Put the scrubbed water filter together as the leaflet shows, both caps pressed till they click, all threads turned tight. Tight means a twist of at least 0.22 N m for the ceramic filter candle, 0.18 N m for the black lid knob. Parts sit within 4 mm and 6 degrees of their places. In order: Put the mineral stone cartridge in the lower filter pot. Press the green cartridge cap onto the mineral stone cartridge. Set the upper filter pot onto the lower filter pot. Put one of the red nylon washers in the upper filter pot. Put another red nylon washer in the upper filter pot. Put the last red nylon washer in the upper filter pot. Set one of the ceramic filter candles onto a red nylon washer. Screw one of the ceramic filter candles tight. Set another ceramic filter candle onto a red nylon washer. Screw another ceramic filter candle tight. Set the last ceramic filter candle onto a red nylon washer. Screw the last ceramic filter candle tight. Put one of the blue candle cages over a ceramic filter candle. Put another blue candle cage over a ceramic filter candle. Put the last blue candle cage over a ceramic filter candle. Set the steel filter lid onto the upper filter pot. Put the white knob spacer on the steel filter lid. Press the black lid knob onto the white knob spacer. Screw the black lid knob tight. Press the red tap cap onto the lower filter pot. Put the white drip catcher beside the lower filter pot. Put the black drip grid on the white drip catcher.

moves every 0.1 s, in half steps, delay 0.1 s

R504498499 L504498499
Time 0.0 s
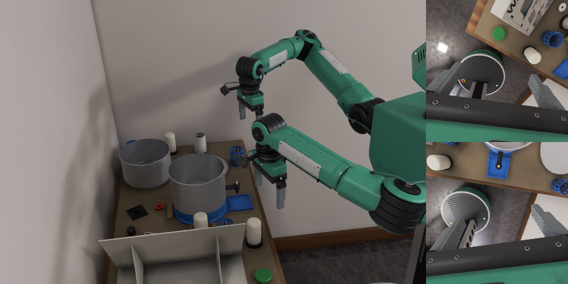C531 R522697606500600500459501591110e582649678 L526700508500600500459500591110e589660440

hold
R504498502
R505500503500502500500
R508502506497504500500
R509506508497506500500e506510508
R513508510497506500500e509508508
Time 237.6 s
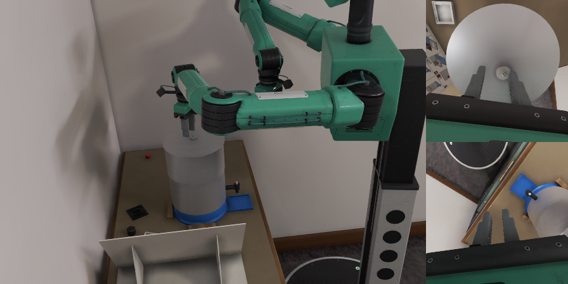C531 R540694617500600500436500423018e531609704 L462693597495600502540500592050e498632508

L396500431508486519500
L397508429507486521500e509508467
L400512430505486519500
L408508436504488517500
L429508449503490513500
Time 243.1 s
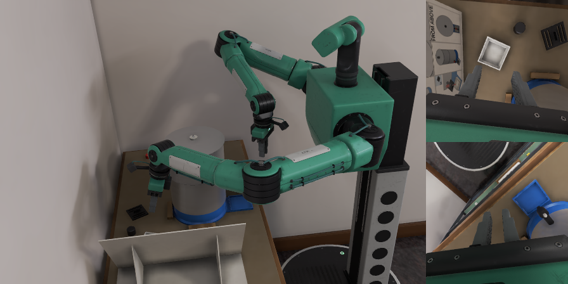C531 R535738621500600500453500412018e508653705 L432739554473596501503500600050e521679497

L476524515
L455540527
L437552537
L432562541
L435566541499502506500
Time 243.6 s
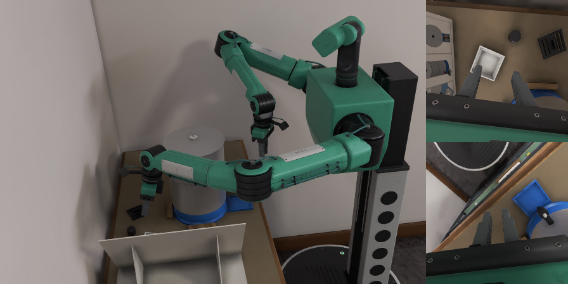C531 R535738621500600500453500412018e508653705 L421749560473596501503500600050e513687512

L448572538500506513500
L463574533501510517500
L479562522501508517500
L490542513500506513500
L498520507501504507500
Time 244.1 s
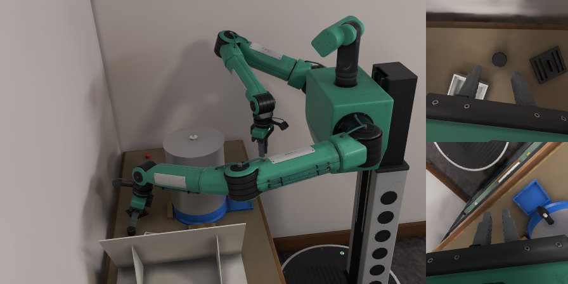C531 R535738621500600500453500412018e508653705 L410767568464593503509500600050e510698522

hold
hold
hold
hold
L493518501
L486540502
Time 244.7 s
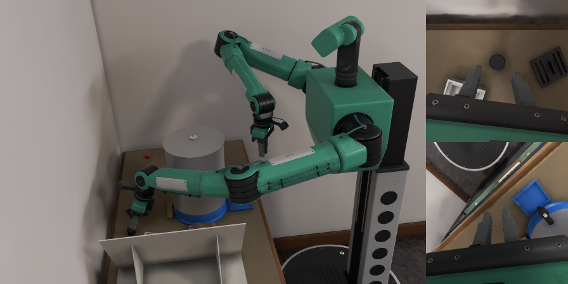C531 R535738621500600500453500412018e508653705 L409769569462592504510500599050e510699523

L484548503
L486540502
L493522501
L500508500
hold
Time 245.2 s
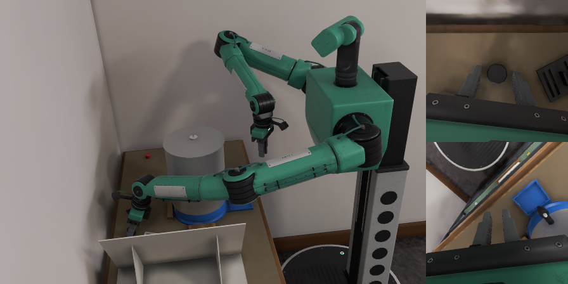C531 R535738621500600500453500412018e508653705 L405779569462593504510500599050e509705530

L503498500500500500460
L503498500500500500460
L503496500500500500465
hold
hold
hold
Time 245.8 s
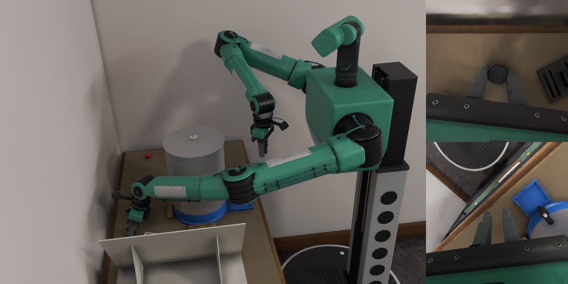C531 R535738621500600500453500412018e508653705 L405779569462593504510500599031e509705530

hold
L505480496500496500500
L504462489500488500500
L504440471500466500500
L509424454500444500500
L514406442500424500500
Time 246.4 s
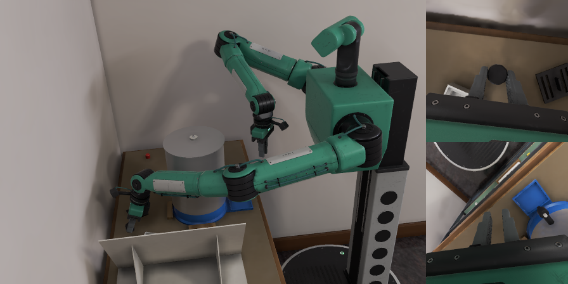C531 R535738621500600500453500412018e508653705 L405767563462592495487500599031e509698526

L520396437499410498500
L528392440499402498500
L536394449499400498500
L545398460499398498500
L551400471499398498500
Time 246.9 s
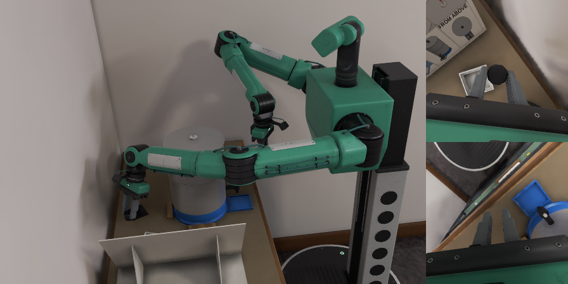C531 R535738621500600500453500412018e508653705 L413740549480593468415500553031e509682526

L558406486499398498500
L564410499499398498500
L571416511499398498500
L576422523500398497500
L578428534500400497500e502466522
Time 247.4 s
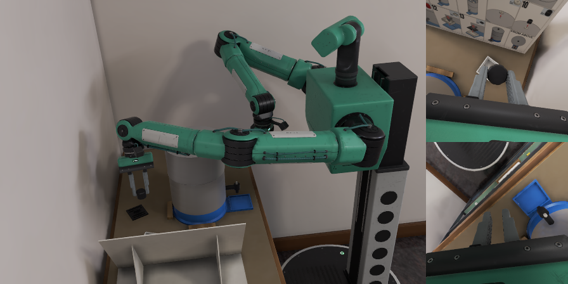C531 R535738621500600500453500412018e508653705 L430717549514593465407500462031e509672532

L579432541500400497500e509448511
L579434549499398498500e517434499
L579436554500398500500e523426486
L577440561502398499500e527436473
L575442568503398500500e528450459
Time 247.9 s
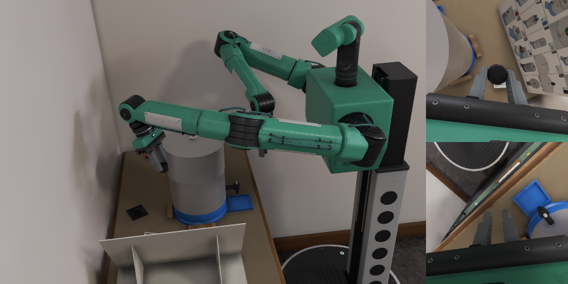C531 R535738621500600500453500412018e508653705 L449701563536593490475500403031e514654528

L571446576503398500500
L569448586503398500500
L563452598502398499500
L557460606502400499500
L543480608503410500500
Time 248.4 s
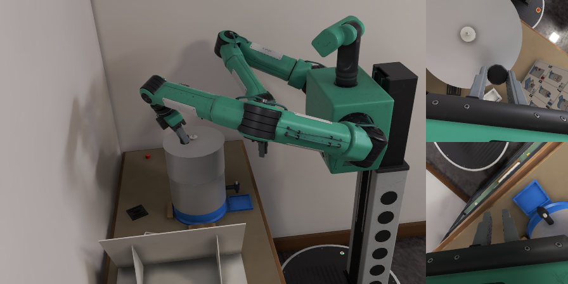C531 R535738621500600500453500412018e508653705 L465689583530593520555500417031e522644517

L526500598503426500500
L511520569503446500500
L503530539503464500500
L502522514502482499500
L503506503500494500500
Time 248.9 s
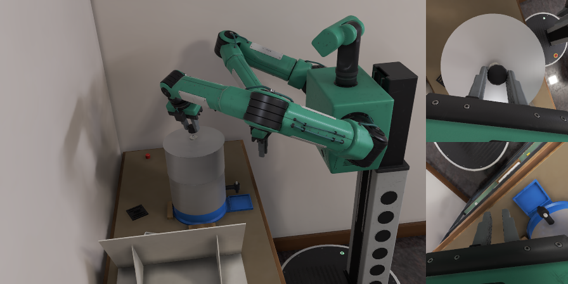C531 R535738621500600500453500412018e508653705 L469693601516593534590501456031e526637517

hold
hold
L503508503
L502520506
L504524505
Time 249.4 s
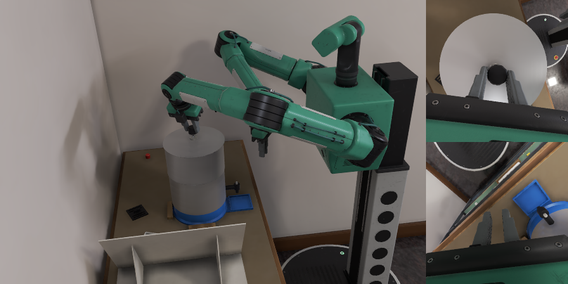C531 R535738621500600500453500412018e508653705 L469695602515593534590501457031e526637517

L504522502
L503514500
L503506500
hold
hold
L503508500500540500500
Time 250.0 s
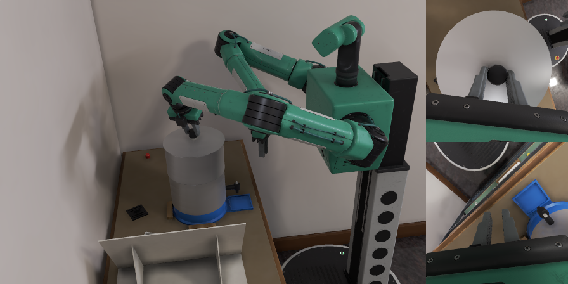C531 R535738621500600500453500412018e508653705 L469697602515593534590501457031e525638517

L503508500500582500500
L501508502500608500500
L501508502501616502500
L501508502503620500500
L503508500503620500500e476520577
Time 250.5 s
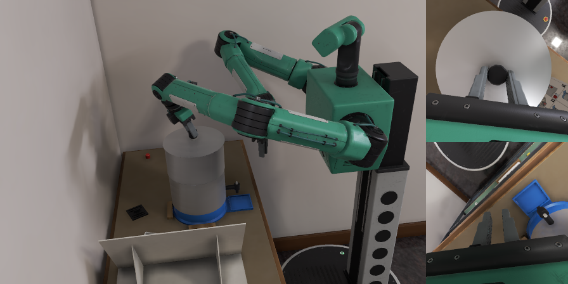C531 R535738621500600500453500412018e508653705 L469697601535593512530501405031e516648532

L504508502503620500500e485510570
L504508502503620500500e498486564
L503508500503622500500e512464555
L503508500502622499500e519460539
L503508500503622497500e517466517
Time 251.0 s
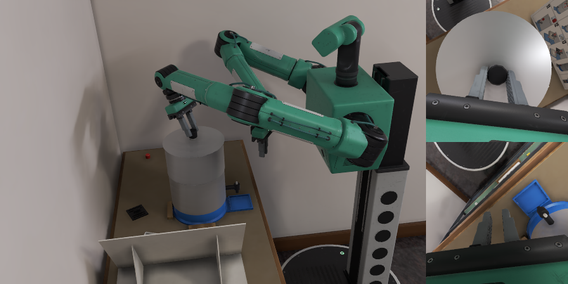C531 R535738621500600500453500412018e508653705 L469697601529593477437500423031e516644545

L502508499503622497500e513474494
L502508499503622497500e510484471
L502506499502620496500e507494455
L500502500502612496500
L503498500502598496500
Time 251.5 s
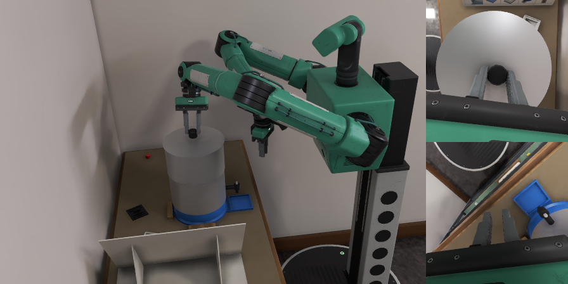C531 R535738621500600500453500412018e508653705 L469697601488593464405500532031e521636539

L503498500500560497500
L504498499500522497500
hold
hold
hold
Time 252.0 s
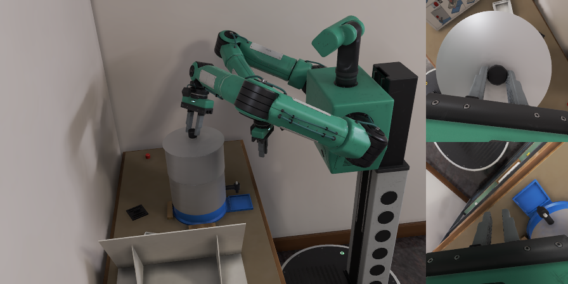C531 R535738621500600500453500412018e508653705 L468697601476593471423500564031e522636534

hold
L504498499500500497513
hold
hold
hold
L503500497503480497500
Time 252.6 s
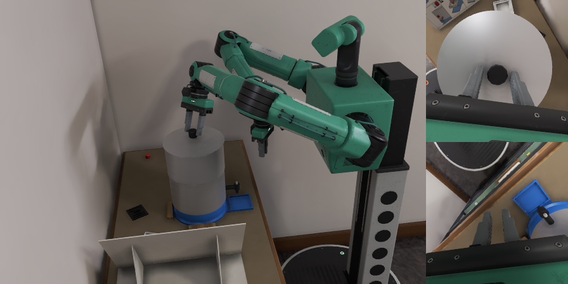C531 R535738621500600500453500412018e508653705 L469697601477593471423501564044e522636534

L506500498507442496500e494504521
L507500496513410494500
L509500498517392496500
L509500498520386499500e494510499
L506500501519384505500e502500490
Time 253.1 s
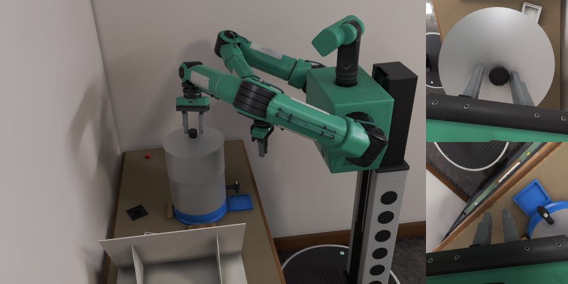C531 R535738621500600500453500412018e508653705 L470698601501597474400501499044e520638537

L504498502519384510500
L501500502519384513500
L500498500514386517500e518480472
L496498498510384518500
L497498500506384516500e526464497
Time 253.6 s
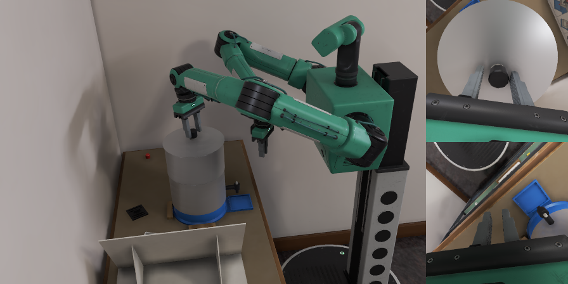C531 R535738621500600500453500412018e508653705 L469698602505600496452499412044e525633530

L500500500500382510500
L503498500498382504500
L503498500498382501500e520468530
L502498499500382500500
L502498499498382501500e509484521
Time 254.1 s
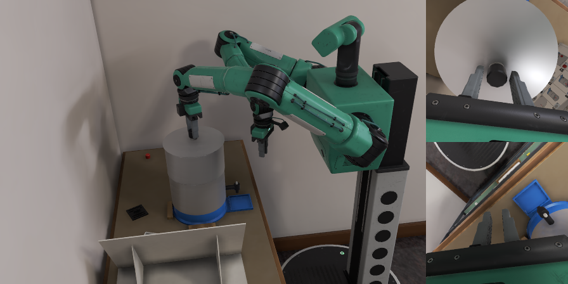C531 R535738621500600500453500412018e508653705 L469698602500600500556500417044e531623535

L504498499498382501500e500496510
L503500500498382501500e500498510
L502500499500386500500
L502498499500394500500
L504496499500422500500
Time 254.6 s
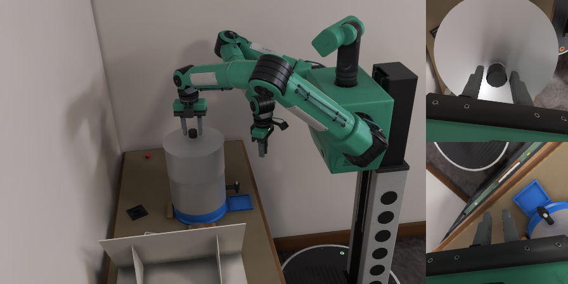C531 R535738621500600500453500412018e508653705 L469698602500600500600500509044e534619540

L504498499499462498500
L502498499500490500460
L502500499500500500460
L503498497500502500460
L504498499500502500490
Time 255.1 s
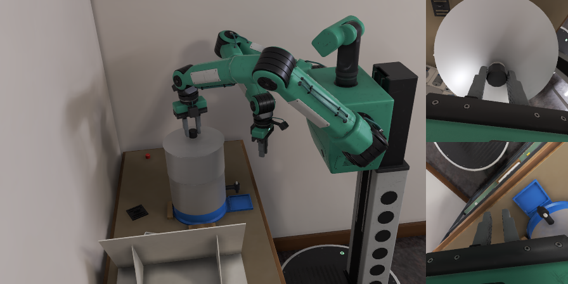C531 R535738621500600500453500412018e508653705 L469698602500600500594500535031e535618541

L504502499500522500490
L504506499500558500490
L502508499500590500500
L502508499500608500500
L502508499502616499500
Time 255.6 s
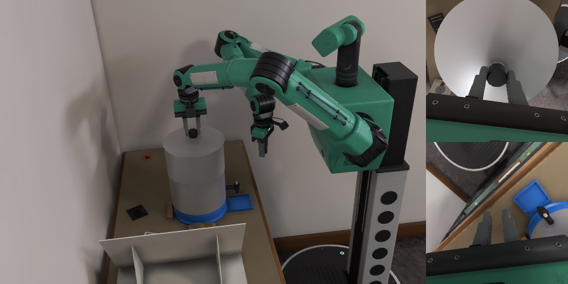C531 R535738621500600500453500412018e508653705 L469698602500600500599500488031e531622536

L502508499502618499500e473540470
L502508499503620500500e475538474
L502508499502620499500
L502508499502618499500
L502508499502618499500
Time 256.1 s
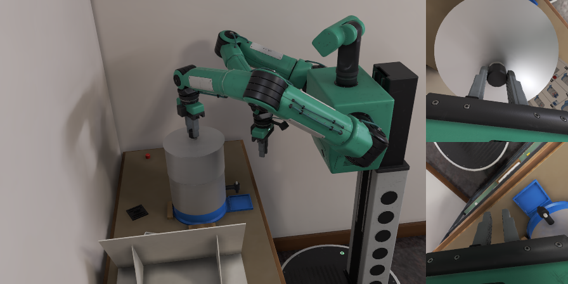C531 R535738621500600500453500412018e508653705 L469698602500600499536499407031e526631529

L503508500502618499500
L503508500502618499500e480538485
L503508500502618499500e481536487
L503506500502620499500e481538487
L503506500502618499500
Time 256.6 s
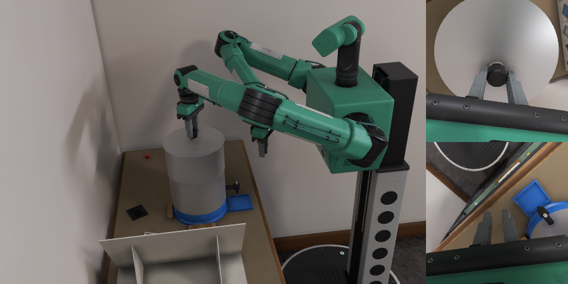C531 R535738621500600500453500412018e508653705 L469698601499600499435499424031e522640525

L503506500500618497500
L503506500500618497500
L503506500500620497500e485534494
L503506500500618497500
L503506500500618497500
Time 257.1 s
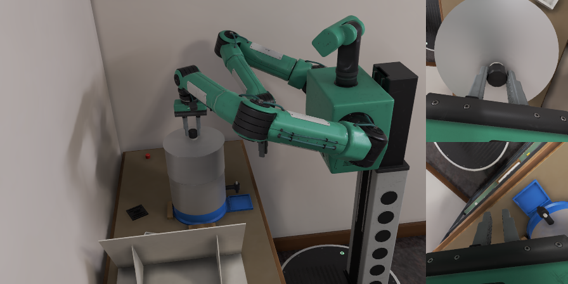C531 R535738621500600500453500412018e508653705 L469698601499600500401499512031e519646523

L503506500500618497500
L502506499500618497500e489530499
L502506499500618497500
L502506499499620498500
L502506499499618498500
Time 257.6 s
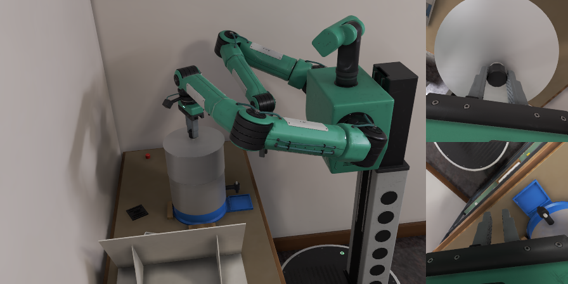C531 R535738621500600500453500412018e508653705 L469698601499600501473499596031e516655521

L502506499499618498500e491524502
L503504497499614498500
L503498497499606498500
L503496497500578500500
L502496499498538501500
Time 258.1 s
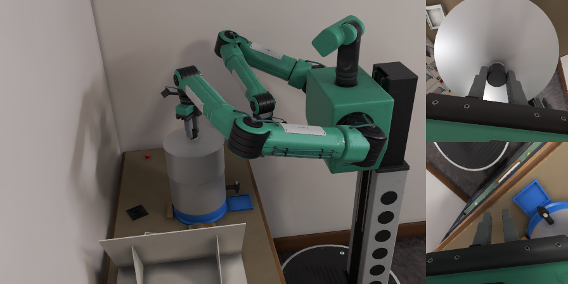C531 R535738621500600500453500412018e508653705 L469698601500600500562499579031e514659521

L503496500498510501500
hold
L503496500500500500500
hold
L503498497500500500513
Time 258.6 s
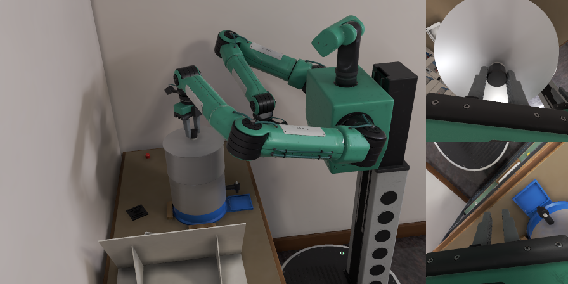C531 R535738621500600500453500412018e508653705 L469698601500600500574500567031e514660521

L504498499
hold
hold
hold
hold
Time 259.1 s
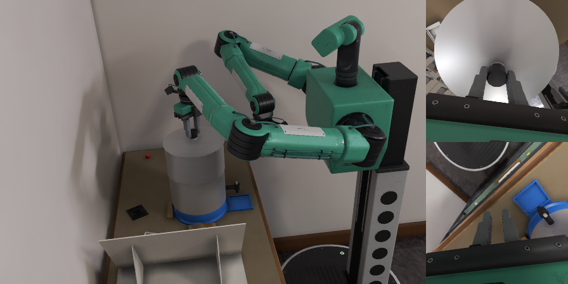C531 R535738621500600500453500412018e508653705 L469698601500600500574500567041e514660521

hold
hold
L502498499500480500500
L502498499500442500500e503488503
L503498500500412500500
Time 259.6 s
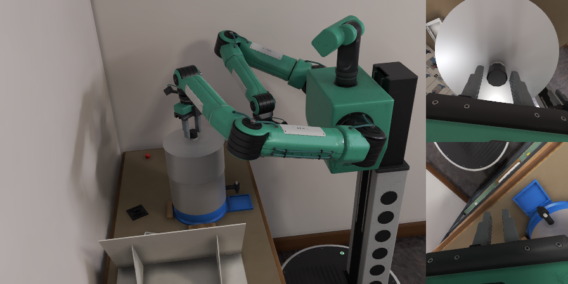C531 R535738621500600500453500412018e508653705 L469698601500600500560500580044e514658521

L503498500500396500500
L503498500500388500500
L502498499500386500500e505480506
L504498499500386500500
L504498499498386501500
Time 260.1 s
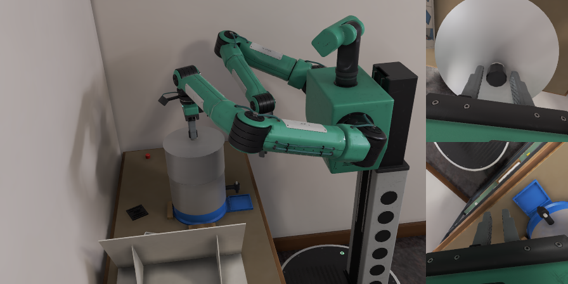C531 R535738621500600500453500412018e508653705 L469698601500600500464500593044e516653522

L503498500498386501500e507480505
L503498500500386500500
L503498500500386500500e508476506
L502498499500386500500
L502498499498386501500
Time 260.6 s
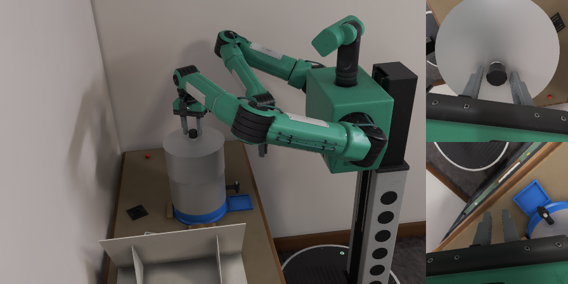C531 R535738621500600500453500412018e508653705 L469698601500600500403500525044e518648522

L502500499498386501500e510474509
L504500499500386500500
L504498499500386500500
L504498499498386501500
L503498500498386501500e514470517
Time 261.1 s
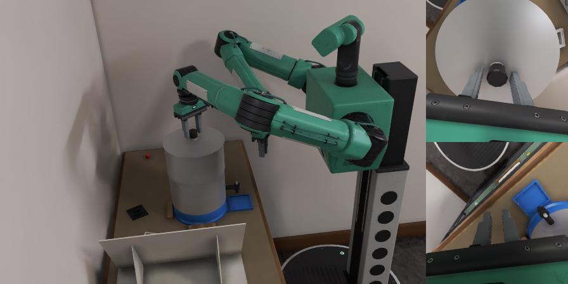C531 R535738621500600500453500412018e508653705 L469698601501600500431500428044e521641524

L503498500498386501500
L503496500498386501500
L502498499500386500500
L502498499500386500500e515468521
L502500499498386501500
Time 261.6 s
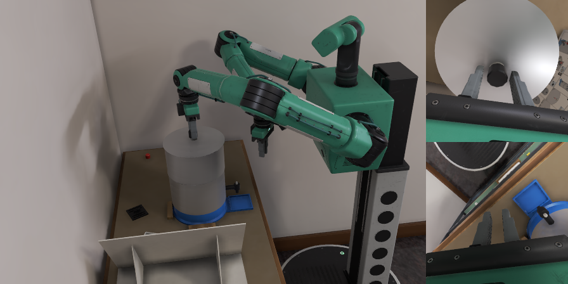C531 R535738621500600500453500412018e508653705 L469698601501600500539500408044e526631529

L504498499498386501500
L504498499498386501500
L502498499498386501500
L502498499500390500500e519472536
L502498499500400500500
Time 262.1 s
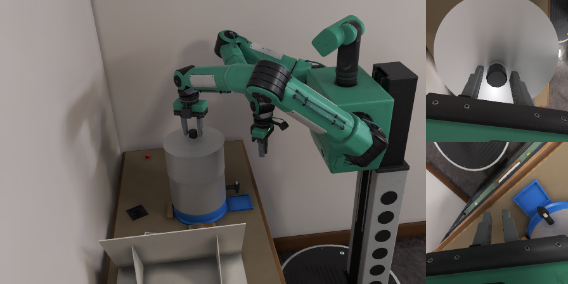C531 R535738621500600500453500412018e508653705 L469698601500600500597500478044e531623534

L503498500500426500500
L503498500500464500500
L503498497499490498460
L503498497500500500460
L503500497500502500466
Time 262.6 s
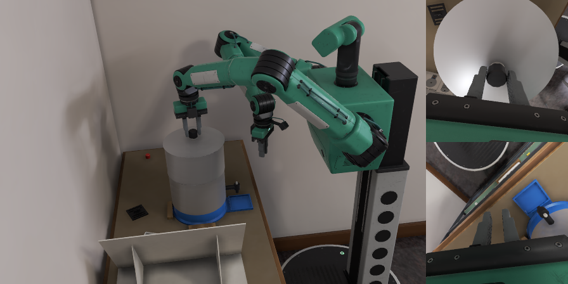C531 R535738621500600500453500412018e508653705 L469698601500600500598500522031e534619539

hold
L503502500500522500500
L503506500500558500500
L503508500500590500500
L502508499502608499500
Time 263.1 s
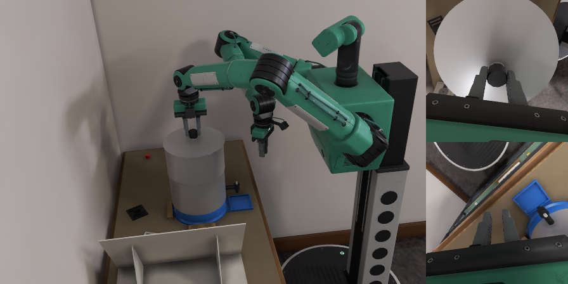C531 R535738621500600500453500412018e508653705 L469698601500600500600500494031e533620538

L502508499502616499500
L503508500503618500500e473540473
L503508500502618499500e475538476
L503508500502618499500e475540479
L503508500502618499500e475542479
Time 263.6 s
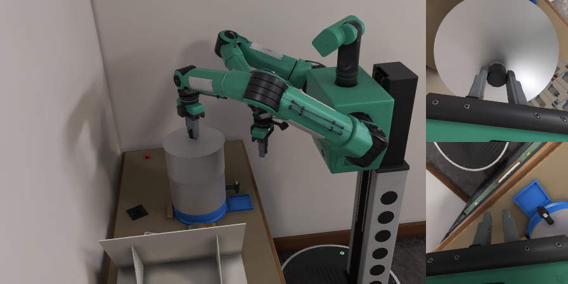C531 R535738621500600500453500412018e508653705 L469698601500600499534500406031e526631529

L501508502502618499500e476544481
L501508502502618499500e479542484
L501508502502618499500e479542487
L501508502502618499500e479542487
L501508502502618499500e481540490
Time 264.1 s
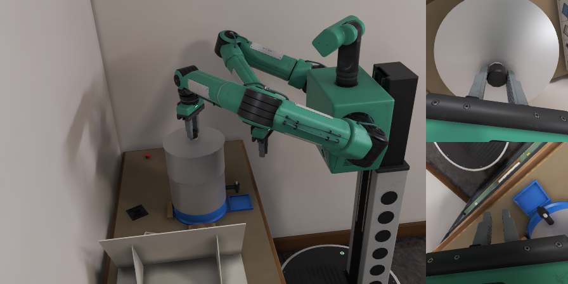C531 R535738621500600500453500412018e508653705 L469698601499600499442499419031e523638525

L501508502502618499500e482538491
L501508502502618499500e484536493
L501506502500618497500
L501506502500618497500
L501506502500618497500
